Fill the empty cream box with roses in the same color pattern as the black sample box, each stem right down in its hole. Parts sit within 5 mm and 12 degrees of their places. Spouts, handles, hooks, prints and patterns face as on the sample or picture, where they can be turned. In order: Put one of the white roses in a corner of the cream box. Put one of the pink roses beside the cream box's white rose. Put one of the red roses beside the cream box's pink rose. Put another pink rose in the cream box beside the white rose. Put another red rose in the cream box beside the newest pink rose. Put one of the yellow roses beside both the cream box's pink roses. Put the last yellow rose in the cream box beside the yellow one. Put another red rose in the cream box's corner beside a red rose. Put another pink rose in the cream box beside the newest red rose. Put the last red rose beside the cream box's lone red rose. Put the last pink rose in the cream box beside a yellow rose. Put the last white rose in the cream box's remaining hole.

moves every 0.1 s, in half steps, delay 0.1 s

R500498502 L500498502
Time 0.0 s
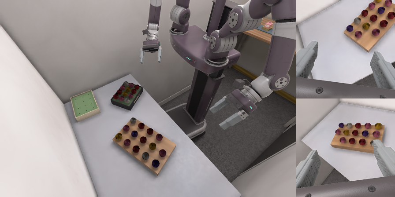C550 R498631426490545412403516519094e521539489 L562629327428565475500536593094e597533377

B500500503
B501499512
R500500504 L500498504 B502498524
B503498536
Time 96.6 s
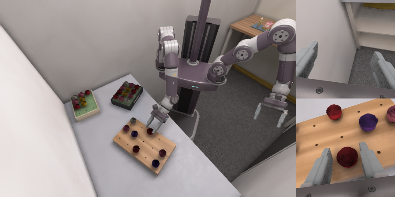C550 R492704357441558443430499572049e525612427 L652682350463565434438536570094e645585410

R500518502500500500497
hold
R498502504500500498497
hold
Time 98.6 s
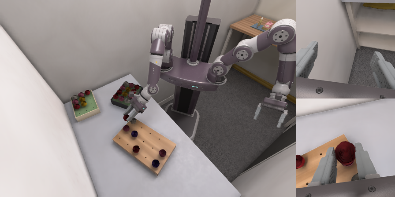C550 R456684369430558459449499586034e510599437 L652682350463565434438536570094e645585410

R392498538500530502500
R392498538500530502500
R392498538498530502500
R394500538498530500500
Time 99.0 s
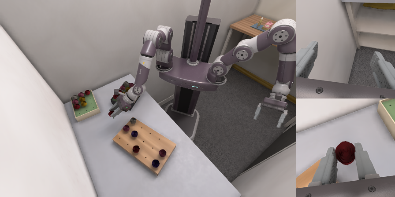C550 R433684377423558475468499595033e501601434 L651682350463565434438536570094e645585410

R394502538500530500500
R394502538500530502500
R396504538500528502500
R398506538500526500500
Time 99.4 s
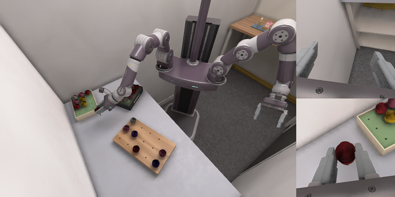C550 R410684385419558492490500599033e489605431 L651682350463565434438536570094e645585410

R396506538500524502500
R396510538500522502500
R400516538500520502500
R408520534500518502500
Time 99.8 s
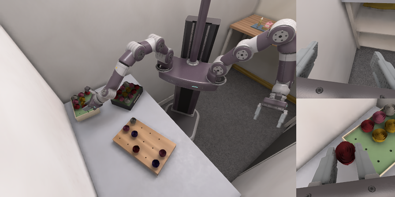C550 R388686393419559507508499600033e476614429 L651682350463565434438536570094e645585410

R420526530500514502500
R438532522498508502500
R458536516498506502500
R476534510
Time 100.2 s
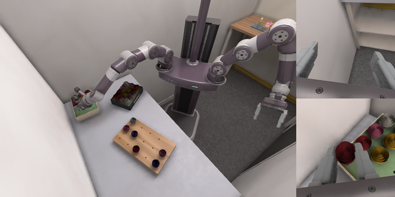C550 R370692399420558515518499598033e465627428 L651682350463565434438536570094e645585410

R490528504
R498514502
hold
hold
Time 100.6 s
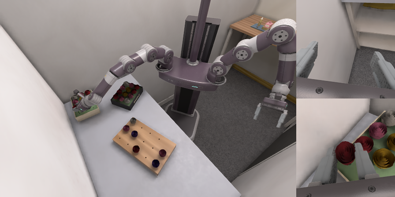C550 R367697400420558516520500598033e463634428 L651682350463565434438536570094e645585410

hold
hold
hold
R502500502
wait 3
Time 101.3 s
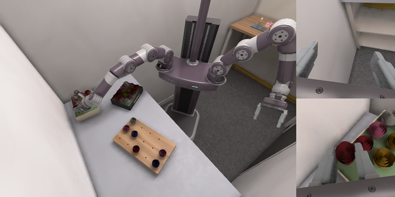C550 R367698400420558516520500598033e463634428 L651682350463565434438536570094e645585410

R500500500
R500504500
R502508502
R502510502
R500510502
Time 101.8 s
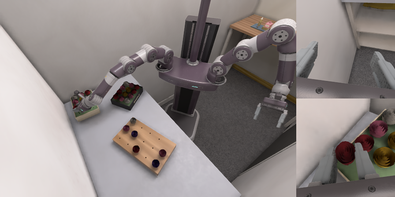C550 R367699400420558516520500598033e463635428 L651682350463565434438536570094e645585410

R500510502
R500510502
R502510502502500498500
R502510502
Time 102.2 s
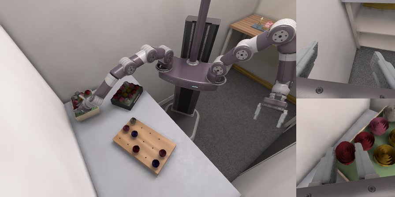C550 R367701400420558516520500598033e463637428 L651682350463565434438536570094e645585410

R500508502
R500508502
R500510502
R502510502
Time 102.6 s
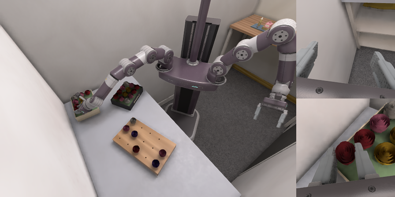C550 R367704400421558517520499598033e462638427 L651682350463565434438536570094e645585410

R502510502
R500510500
R500510502
R500510502
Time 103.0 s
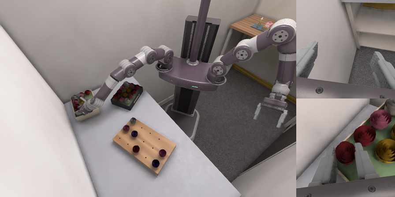C550 R367706400421558517520499598033e462641427 L651682350463565434438536570094e645585410

R500508502
R502498502
hold
hold
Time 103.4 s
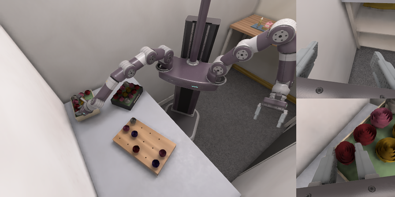C550 R367708400420558517520499598033e462642427 L651682350463565434438536570094e645585410

hold
hold
hold
R500498502500500500510
hold
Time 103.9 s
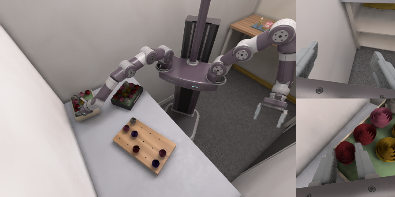C550 R367708400421558517520499598034e462641427 L651682350463565434438536570094e645585410

hold
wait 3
R502478500498500500500
R506458498
R530446490498496500500
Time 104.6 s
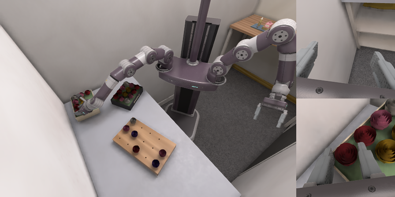C550 R367705399421558516520500598043e462640427 L651682350463565434438536570094e645585410

R556448480500490500509
R578458470500482500500
R592472466500478500500
R600484462500474500500
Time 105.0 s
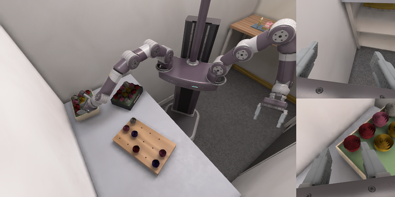C550 R380695394419558508510500600052e469625428 L651682350463565434438536570094e645585410

R602490462500470500500
R600494462500466498500
R600496460500464498500
R600498460500464498500
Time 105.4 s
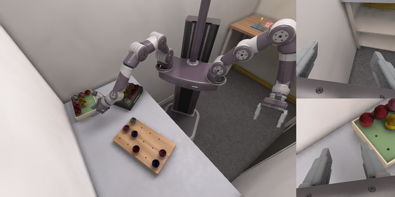C550 R402693386419558489487500599052e482614430 L651682350463565434438536570094e645585410

R600500462500464498500
R600500462500462498500
R602502462500464500500
R602504460500466500500
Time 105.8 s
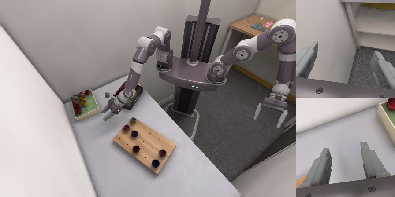C550 R423692377425558468461500592052e493609434 L651682350463565434438536570094e645585410

R602506460500466498500
R594508462500470498500
R586512466500476498500
R570514472500482500500
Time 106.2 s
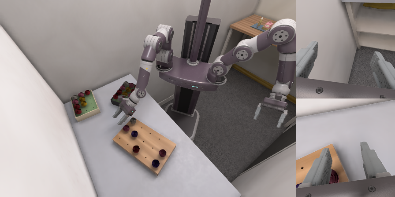C550 R444694368434558452441500581052e502608436 L651682350463565434438536570094e645585410

R554518480500488500500
R536518486
R520518494500496498500
R508512498
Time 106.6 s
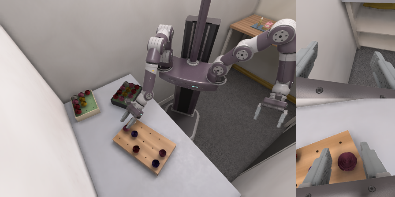C550 R455698364437558448436500577052e506610434 L652682350463565434438536570094e645585410

hold
hold
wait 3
R496498504
hold
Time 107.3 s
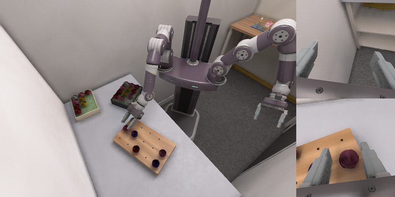C550 R455699363438558447435500576052e507611434 L651682350463565434438536570094e645585410

R498500502
hold
hold
R500510502
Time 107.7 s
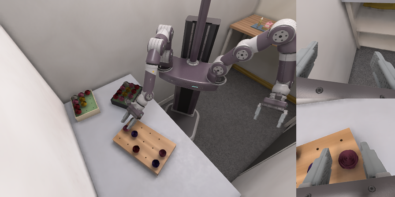C550 R455699363438558447435500576052e506611434 L651682350463565434438536570094e645585410

R498524502498500500497
R498532502
R498532504500500500497
R500526504
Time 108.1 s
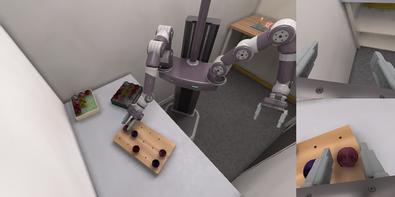C550 R455704363438558447435501576049e506614433 L651682350463565434438536570094e645585410

R500520502500500500497
hold
R500502502500500500497
hold
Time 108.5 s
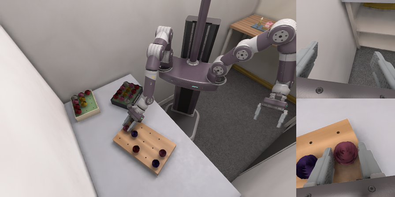C550 R455708364438558447435500576043e505618431 L651682350463565434438536570094e645585410

R500498502500500500497
hold
R498498502
R498496502498500500497
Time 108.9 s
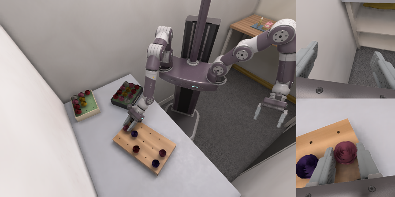C550 R455708364438558447435500576038e505617431 L651682350463565434438536570094e645585410

R498482502
R498464502500500500500
R498442504500500500497
R490426508
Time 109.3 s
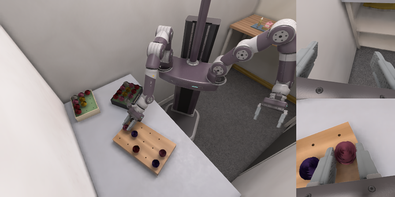C550 R455704363438558447435500576036e506615432 L651682349463565434438536570094e645585410

R466424520500506500500
R440432534502514500500
R420450544500522500497
R408470550500528500500
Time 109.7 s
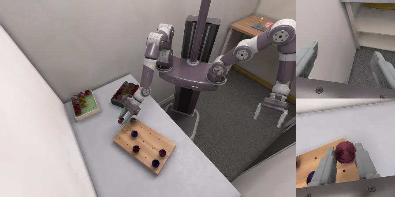C550 R448689367436558450438500579035e505604438 L652682350463565434438536570094e645585410

R406482552500532500500
R406488552500536500500
R408494552500538500500
R412496550502536502500
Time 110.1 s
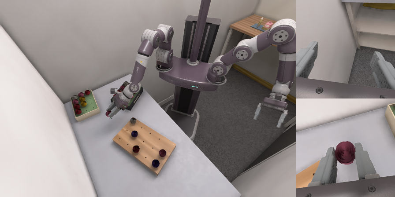C550 R429684378426558465458501591034e499602439 L651682350463565434438536570094e645585410

R414498550502536502500
R414500550500538500500
R412504550500538500500
R410506552500536502500
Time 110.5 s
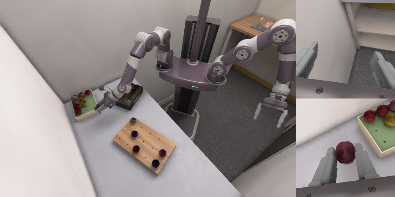C550 R410684388420558486483500599034e490604435 L651682350463565434438536570094e645585410

R408510552500534502500
R408514552500532502500
R418522548500526502500
R430530542500520500500
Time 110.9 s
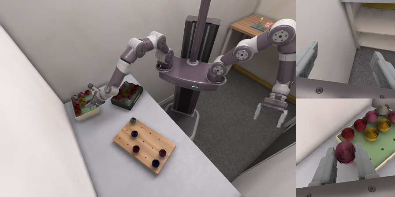C550 R391686399419558507508500600034e478611432 L651682350463565434438536570094e645585410

R450536532500512500500
R468540522500508502500
R484536512
R494526506
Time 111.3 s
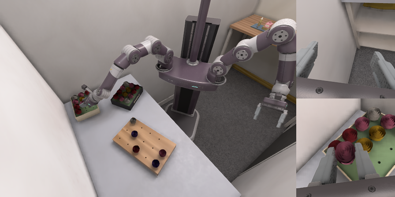C550 R379694405420558516519500598034e470621432 L651682350463565434438536570094e645585410

R498512502
hold
hold
hold
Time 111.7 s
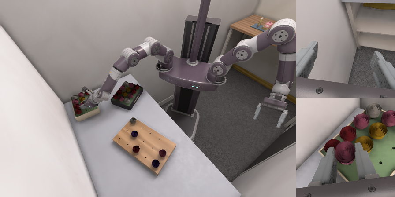C550 R378697406420558516520500598034e469624431 L651682350463565434438536570094e645585410

hold
hold
R502500502
hold
R502498500
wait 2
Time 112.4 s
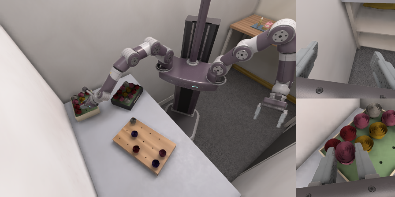C550 R379697405420558516519500598034e469624431 L651682350463565434438536570094e645585410

hold
R500504504
R500508504
R500510502
R500510500
